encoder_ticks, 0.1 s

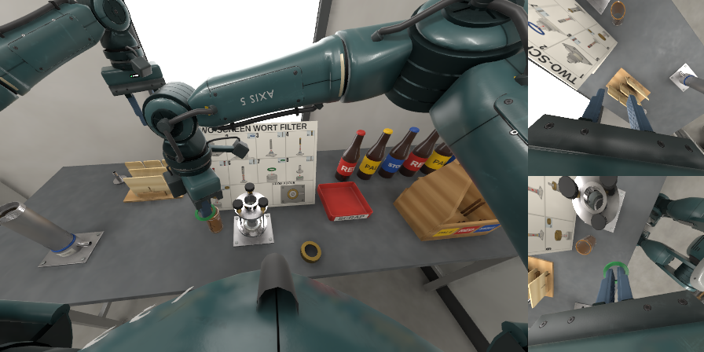R joints 113 -8 -101 91 -65 73 144, 320 140 239, -4 5 -100, -77 -64 -1, 7. L joints 102 45 -82 72 93 -108 63, 539 320 329, 0 0 -100, -58 81 0, 40. Torso joints 419. Base. Head 3 45. Camera 110 4 549, 71 4 -70, 5 -100 0
3335,1952,899,3081,1313,2880,3682,7,3204,2560,1115,2863,3102,819,2766,40,419,0,0,2048,2082,2556

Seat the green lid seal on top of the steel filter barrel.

3336,1953,899,3083,1313,2879,3683,11,3204,2561,1116,2866,3102,819,2768,40,419,-4,36,2041,2083,2556
